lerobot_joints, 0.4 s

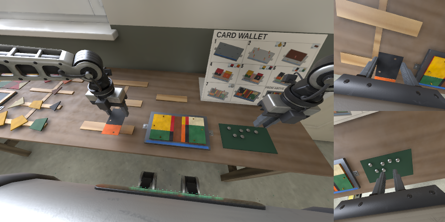R joints 72 78 -75 126 -95 90 -131, 338 -308 92, 0 0 -100, -2 -100 0, 21. L joints 102 60 -115 124 -94 75 63, 355 232 62, 0 1 -100, -1 -100 -1, 63. Torso joints 332. Base. Head 5 54. Camera 113 7 435, 58 6 -81, 10 -100 0
{"right_j1.pos": 71.8, "right_j2.pos": 77.6, "right_j3.pos": -75.5, "right_j4.pos": 126.2, "right_j5.pos": -95.0, "right_j6.pos": 89.6, "right_j7.pos": -130.9, "right_grip.pos": 19, "left_j1.pos": 101.7, "left_j2.pos": 59.7, "left_j3.pos": -115.3, "left_j4.pos": 124.2, "left_j5.pos": -94.0, "left_j6.pos": 74.6, "left_j7.pos": 63.3, "left_grip.pos": 57, "t1.pos": 331.6, "forward.pos": 0.0, "left.pos": 0.0, "turn_left.pos": 0.0, "pan.pos": 5.5, "tilt.pos": 54.0}

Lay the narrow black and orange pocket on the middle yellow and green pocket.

{"right_j1.pos": 71.9, "right_j2.pos": 77.6, "right_j3.pos": -75.5, "right_j4.pos": 126.2, "right_j5.pos": -95.0, "right_j6.pos": 89.6, "right_j7.pos": -130.9, "right_grip.pos": 19, "left_j1.pos": 99.2, "left_j2.pos": 39.7, "left_j3.pos": -111.8, "left_j4.pos": 119.7, "left_j5.pos": -91.8, "left_j6.pos": 72.9, "left_j7.pos": 78.3, "left_grip.pos": 53, "t1.pos": 331.4, "forward.pos": -0.1, "left.pos": -0.1, "turn_left.pos": 0.0, "pan.pos": 5.3, "tilt.pos": 53.9}
